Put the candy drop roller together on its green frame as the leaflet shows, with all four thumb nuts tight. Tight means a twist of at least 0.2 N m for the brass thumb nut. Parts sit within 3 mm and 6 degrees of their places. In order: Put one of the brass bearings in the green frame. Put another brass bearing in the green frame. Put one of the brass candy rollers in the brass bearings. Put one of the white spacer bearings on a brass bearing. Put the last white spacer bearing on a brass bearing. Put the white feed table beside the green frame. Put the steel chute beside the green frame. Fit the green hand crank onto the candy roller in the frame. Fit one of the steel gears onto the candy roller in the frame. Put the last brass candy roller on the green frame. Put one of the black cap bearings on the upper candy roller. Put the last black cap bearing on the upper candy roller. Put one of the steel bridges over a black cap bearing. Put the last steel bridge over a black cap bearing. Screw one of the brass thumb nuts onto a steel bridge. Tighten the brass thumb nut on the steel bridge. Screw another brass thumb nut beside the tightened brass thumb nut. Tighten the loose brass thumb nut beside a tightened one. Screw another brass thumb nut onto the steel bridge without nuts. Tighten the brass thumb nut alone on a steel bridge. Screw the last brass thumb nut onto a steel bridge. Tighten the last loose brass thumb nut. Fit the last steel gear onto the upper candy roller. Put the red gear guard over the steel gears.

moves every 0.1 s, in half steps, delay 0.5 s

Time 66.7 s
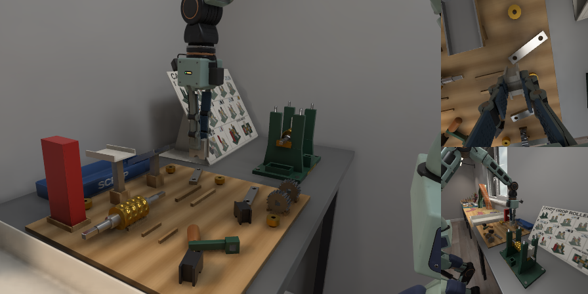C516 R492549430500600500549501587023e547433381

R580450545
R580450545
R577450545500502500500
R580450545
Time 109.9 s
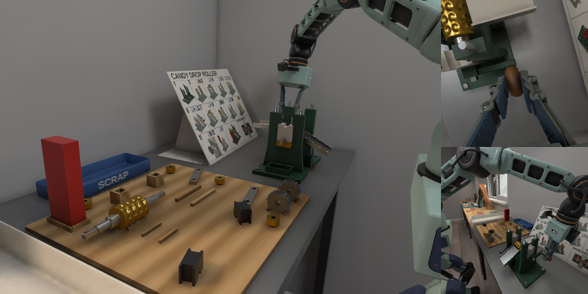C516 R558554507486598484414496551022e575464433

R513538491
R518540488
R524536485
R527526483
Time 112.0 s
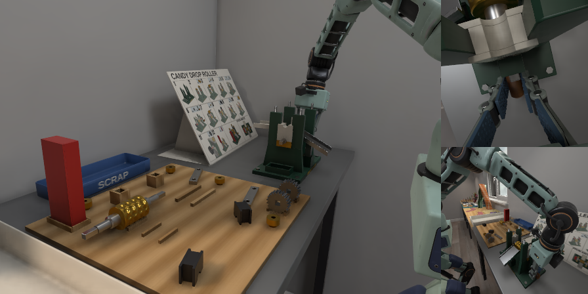C516 R571571498486598484414496551027e580460432

R498406501500504500500e495464473
R498394501499504498500
R497390499499506498500
R498388496499508498500
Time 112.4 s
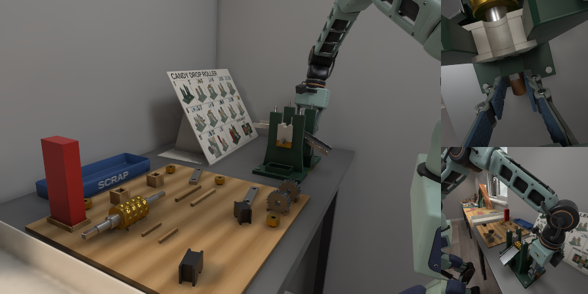C516 R571569498486598484414495551032e580459431

R493390488498518496500
R484394475498530492500
R473416455499546489500
R462446439501562486500
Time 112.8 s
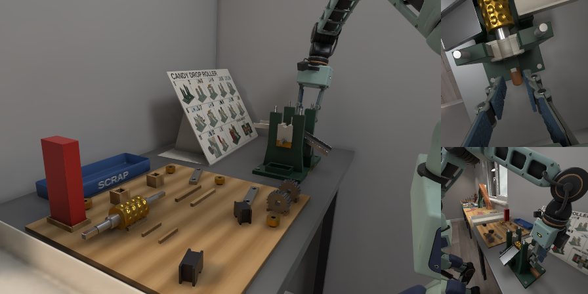C516 R571550498486598485416496553032e580452426

R454480429501570486500
R452506426502572487500
R455522427502574487527
R454530425503574489500
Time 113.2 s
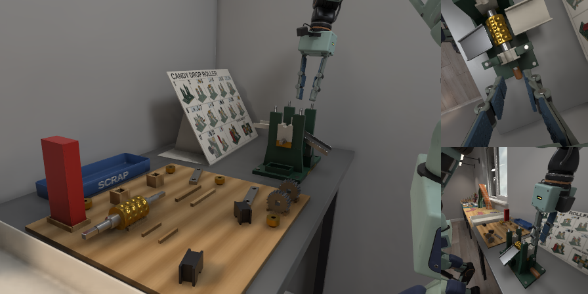C516 R570526495487598487424498565032e579442418

R455536422506574490500
R456536419507574492500
R458534418509574495500
R461536412509574495500
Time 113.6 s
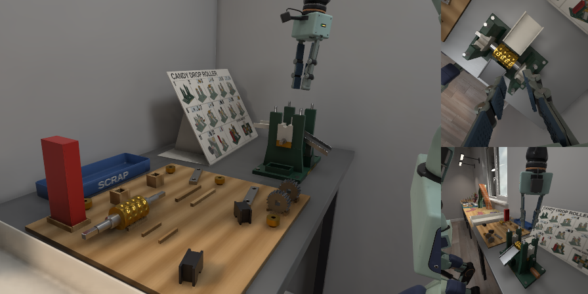C516 R560520481492600495464502593032e574430399

R462536407510574497500
R463536404511576499500
R469534403512574500500
R471534397513574502500
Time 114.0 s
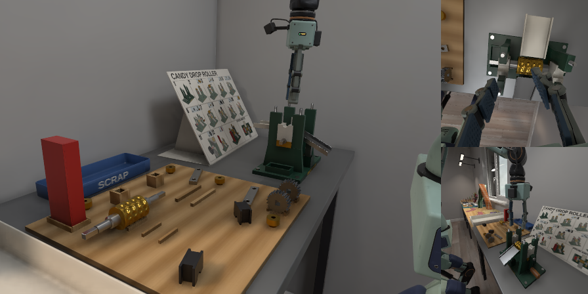C516 R550527464498600503519498598059e571423383

R473534396514572504500
R475534395514570504500
R476534397515568506500
R476534399515566507500
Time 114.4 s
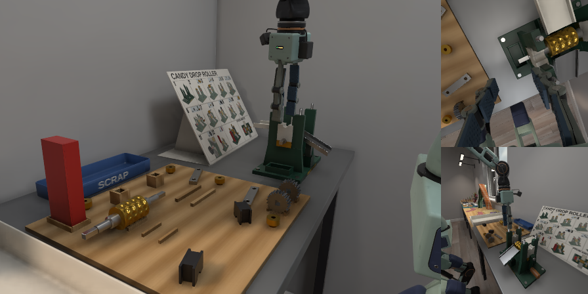C516 R542535444504599511568489572059e574419370

R478532402515564507500e479502470
R481532408515562510500e470506466
R483532418515556510500e465508469
R487532434514546508500
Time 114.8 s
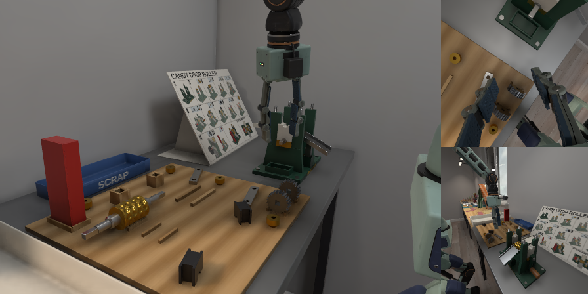C516 R536543422510598519595485526059e577418362

R490530453508536507500
R494522472505524504500
R498514488502512504500
hold
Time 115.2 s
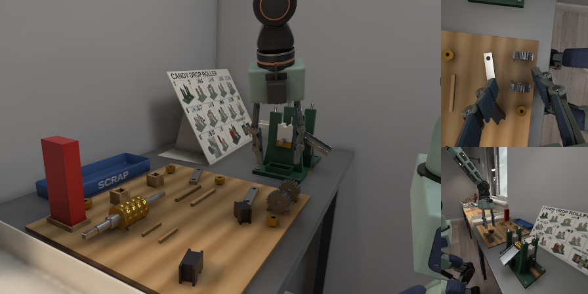C516 R530550400515595526597491478059e573418356

hold
hold
hold
R500510504500502500500
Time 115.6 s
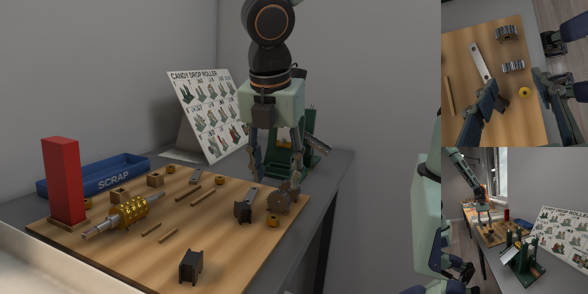C516 R528556389518594530588499452059e565420350

R501522511
R504538516501502502500
R510548518
R509546516
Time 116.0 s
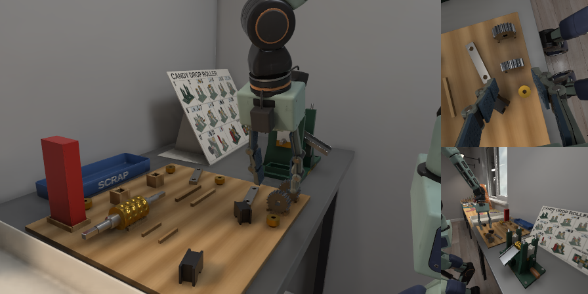C516 R528557389517594529587499450059e565421350

R507538512
R507528508
R506518506
R502508504
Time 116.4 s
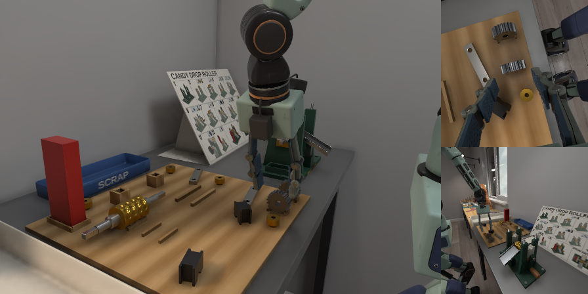C516 R529562391518594529586500449059e560422349

hold
hold
R499500498500500500473
hold
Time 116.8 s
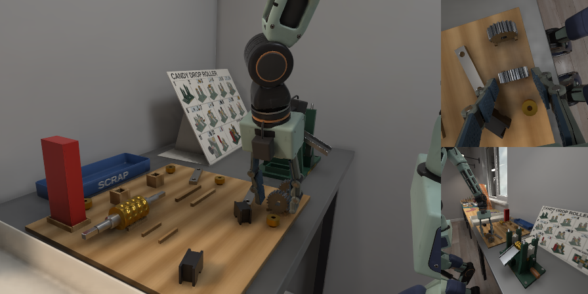C516 R530570394518594529586500449059e551427348

hold
hold
R498500501
hold
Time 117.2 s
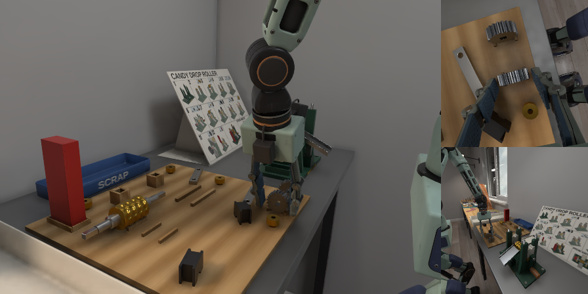C516 R531571394517594529586500449058e550427349

R498498501
R498492501
R498482501
R502468499
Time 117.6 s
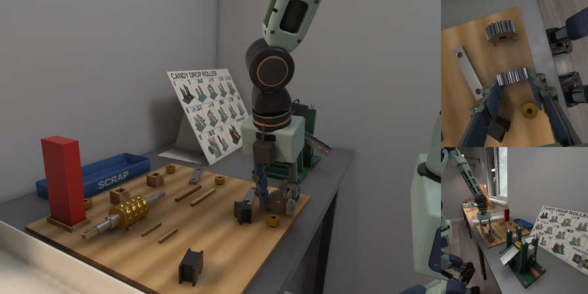C516 R531571394517594529586500449043e550427348

R502462499
R502468499
R500478500
hold
R500496500
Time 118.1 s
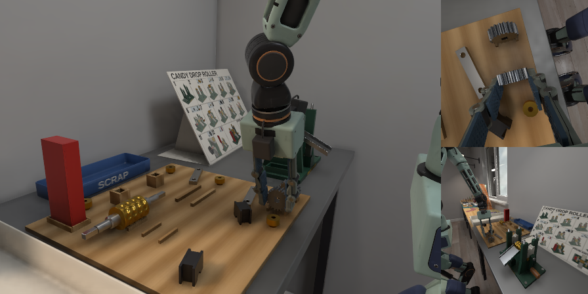C516 R530569394517594529586500449043e552426349

hold
hold
R500488504
R501476513
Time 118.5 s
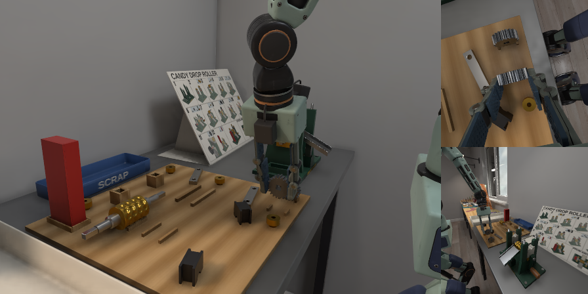C516 R531563394517594529586500449043e559423350

R504466541
R509464570
R512472592
R514480604500498500500
R513488607
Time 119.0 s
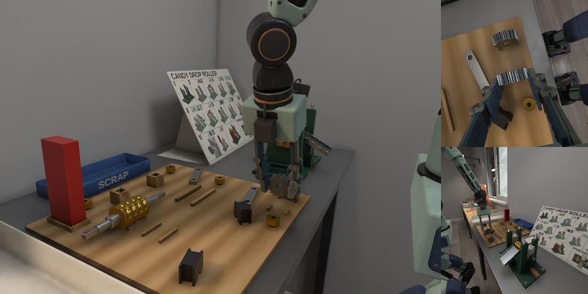C516 R531562394517594530586500449043e560422350

R514494604
R513498595503500501500
R514500588
R516506575
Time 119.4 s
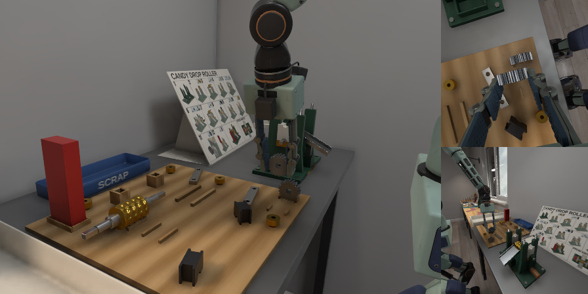C516 R532555408517594529586500449043e565420356

R516510562
R511508542
R508506523
R503504510
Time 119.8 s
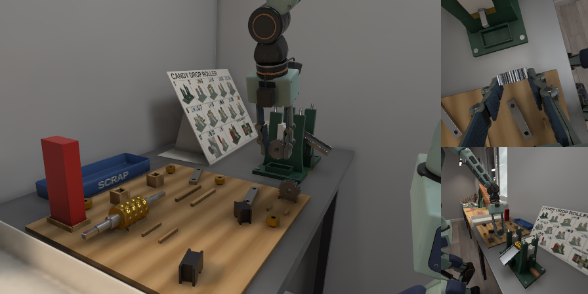C516 R535553430517594528586500450043e560423363

hold
hold
R502498499
R501498502
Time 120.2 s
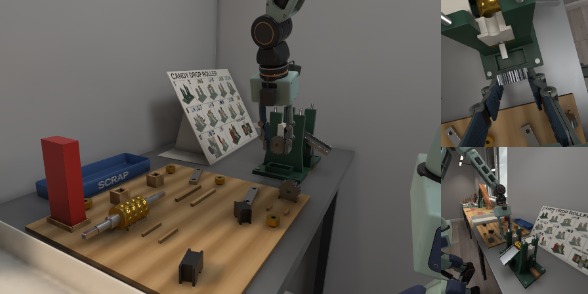C516 R539555444517594529586500450043e556425371

R503498505
R504498511501500502500
R505498513
R508498514
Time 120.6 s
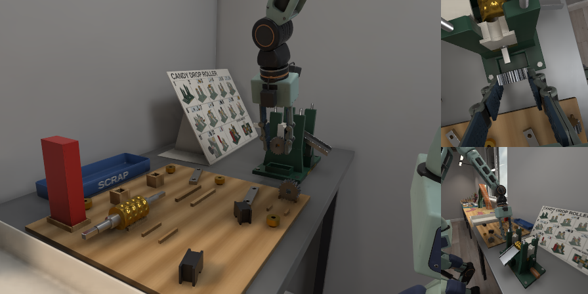C516 R539556445517594529587500450043e555426371

R507498512
R508500514
R510500518
R512498521
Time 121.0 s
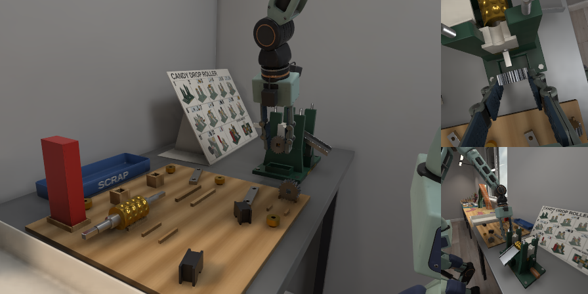C516 R540556447516594529587501450043e556426372

R511498519
R508498514
R504500507
hold
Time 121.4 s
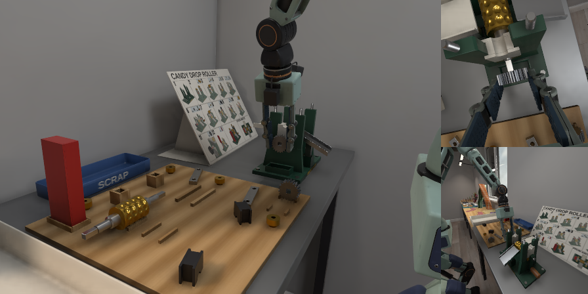C516 R542556450516594529587501450043e556426374

hold
hold
R501500502500500500515
R501500502500500500511
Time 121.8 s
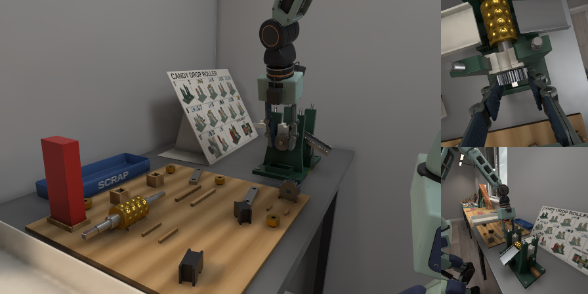C516 R544555453516594529587501450043e556427376

hold
hold
hold
R498492496
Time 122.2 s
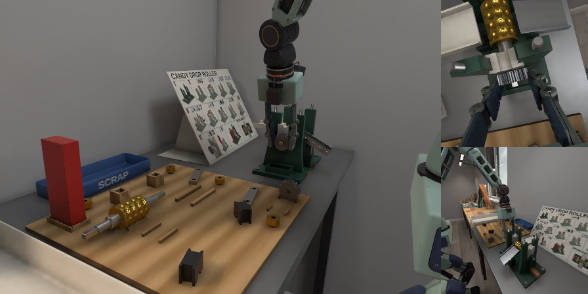C516 R544556453516594529587501450043e556427376

R498478492
R494456485498500501500
R488436479
R472432465496500502500
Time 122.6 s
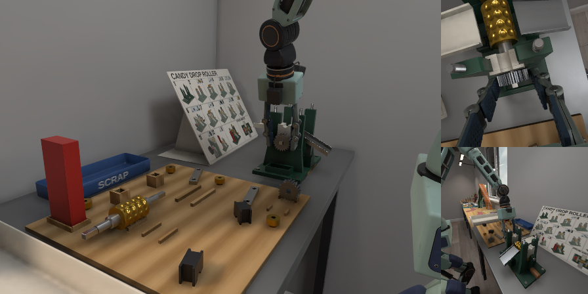C516 R544555454516594529587501450054e556427376

R452440449495500503500
R434468438492500502500
R423498435492500502504
R421516434490500503500
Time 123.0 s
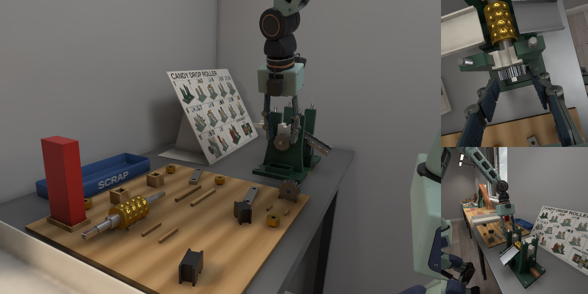C516 R543549451515594529587501450054e560424373

R417518432491500505500
R420518432491500505500
R420518432491500505500
R419518435489500506500
